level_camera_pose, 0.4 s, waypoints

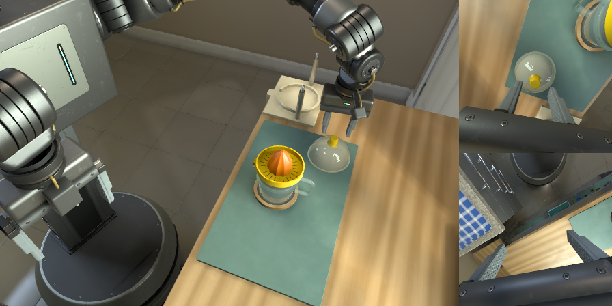R -228 456 266, 0 100 0, 63 0 77, 110. L 268 644 637, 0 100 0, -97 -1 24, 48. Base. Camera 762, 0 76 66, 100 0 0
R443614317500600500563500577110 L567661409500600500403499524048 B500500500

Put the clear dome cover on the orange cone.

L567665409500600500403500524048
